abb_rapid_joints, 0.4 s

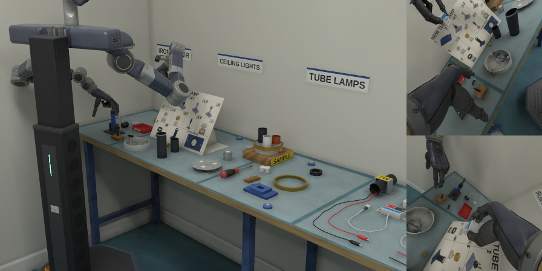R joints 39 59 -52 88 77 -92 -37, 505 -139 288, 0 0 -100, 32 95 0, 22, tips 14 28 124, 24 65 125, 6 65 125, -10 43 56, -22 42 50. L joints 72 60 -116 126 42 -53 15, 340 101 158, 0 0 -100, -65 76 0, 96, tips 15 12 123, 24 -105 124, 6 -106 125, -10 -40 66, -21 -39 60. Torso joints 680. Base. Camera -1641 -1502 858, 84 44 -31, 46 -89 0
T_ROB_R: MoveAbsJ [39.4,58.7,-52.2,88.2,76.6,-91.9,-37.1], vmax, fine, tool0;
T_ROB_R: g_MoveTo 22.1;
T_ROB_R: Set_thumb [14.4,28.3,124.1];
T_ROB_R: Set_index [24.1,65.4,125.3];
T_ROB_R: Set_middle [5.7,65.4,125.3];
T_ROB_R: Set_ring [-10.1,42.8,55.8];
T_ROB_R: Set_little [-22.0,41.9,50.5];
T_ROB_L: MoveAbsJ [72.0,60.3,-116.1,125.9,42.2,-52.7,14.8], vmax, fine, tool0;
T_ROB_L: g_MoveTo 96.0;
T_ROB_L: Set_thumb [15.1,12.3,123.0];
T_ROB_L: Set_index [23.9,-105.4,124.3];
T_ROB_L: Set_middle [5.9,-106.2,125.3];
T_ROB_L: Set_ring [-10.2,-40.1,66.0];
T_ROB_L: Set_little [-21.1,-38.7,60.1];
Set_torso [679.8];
Set_base [0.0,0.0,0.0];

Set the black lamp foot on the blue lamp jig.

T_ROB_R: MoveAbsJ [39.4,58.8,-52.2,88.0,76.6,-91.9,-37.2], vmax, fine, tool0;
T_ROB_R: g_MoveTo 7.4;
T_ROB_R: Set_thumb [16.3,55.3,114.2];
T_ROB_R: Set_index [21.5,51.1,120.3];
T_ROB_R: Set_middle [5.2,50.9,119.2];
T_ROB_R: Set_ring [-10.3,43.0,55.7];
T_ROB_R: Set_little [-21.6,41.9,50.3];
T_ROB_L: MoveAbsJ [63.5,56.5,-109.2,121.1,41.9,-57.5,19.5], vmax, fine, tool0;
T_ROB_L: g_MoveTo 86.3;
T_ROB_L: Set_thumb [15.1,1.3,124.0];
T_ROB_L: Set_index [23.9,-90.4,125.3];
T_ROB_L: Set_middle [6.0,-94.2,125.3];
T_ROB_L: Set_ring [-10.2,-39.6,66.2];
T_ROB_L: Set_little [-20.8,-38.7,60.0];
Set_base [-0.1,-0.1,0.0];
